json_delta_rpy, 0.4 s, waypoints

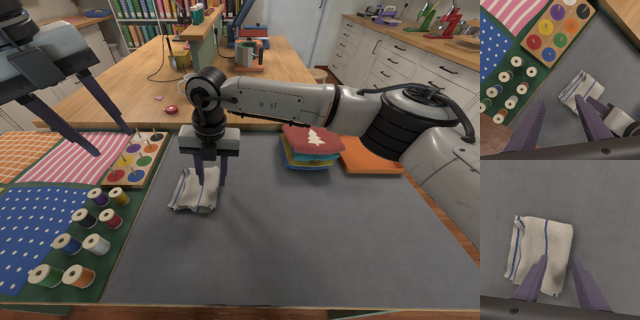R 458 77 862, 0 8 -100, 0 -100 -8, 46. L 417 248 1043, 12 -12 -99, 72 -67 17, 56. Base. Head 0 46. Camera 151 0 1257, 70 0 -72, 0 -100 0

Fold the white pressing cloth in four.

{"right": {"position": {"x": 0.1, "y": 0.8, "z": -15.6}, "rotation": {"roll": 0.0, "pitch": -0.1, "yaw": 0.0}}, "left": {"position": {"x": -25.0, "y": 14.5, "z": 22.3}, "rotation": {"roll": -2.5, "pitch": -0.9, "yaw": 10.5}, "grip": 0.46}, "base": {"forward": 0.0, "left": -0.1, "turn_left": 0.0}, "head": {"pan": 0.0, "tilt": 0.1}}
